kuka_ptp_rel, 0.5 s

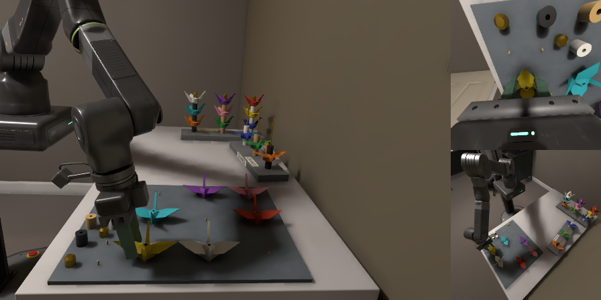R joints 48 71 54 12 47 -57, 492 -522 33, 20 1 -98, -2 100 0, 36. Torso joints 529. Base. Camera 598 -1026 381, 9 95 -31, 99 -7 7

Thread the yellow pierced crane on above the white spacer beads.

PTP_REL {A1 -1.36, A2 -4.97, A3 3.15, A4 -0.56, A5 1.53, A6 1.98}
GRIP(34.7)
